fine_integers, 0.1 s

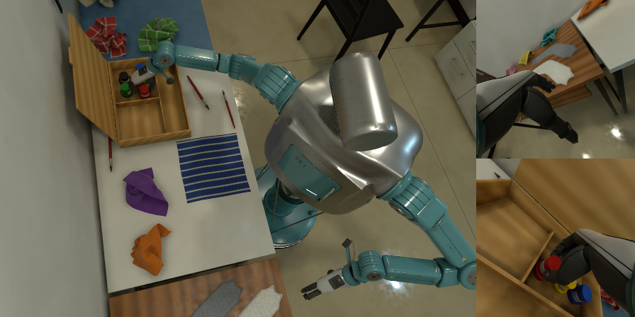R 231 -705 58, 0 1 -100, 82 -58 0, 29, tips 15 23 124, 21 68 125, 4 68 125. L 328 271 93, -1 -1 -100, -97 25 1, 96, tips 15 12 123, 21 -106 124, 4 -106 125. Base. Camera 631 -21 1275, -35 -16 -92, -67 73 12
23054,-70496,5770,-27863,-14423,-48,2921,1547,2330,12421,2083,6751,12539,374,6752,12492,32789,27054,9336,19125,-24765,14,9600,1517,1194,12311,2121,-10563,12425,410,-10616,12530,0,0,0

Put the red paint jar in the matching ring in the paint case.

23097,-70404,5070,-27845,-14417,-42,1439,1643,3644,12133,2038,5897,12338,442,6386,12399,32793,27055,9328,19124,-24765,11,9600,1515,1192,12312,2123,-10560,12426,410,-10614,12531,2,1,0
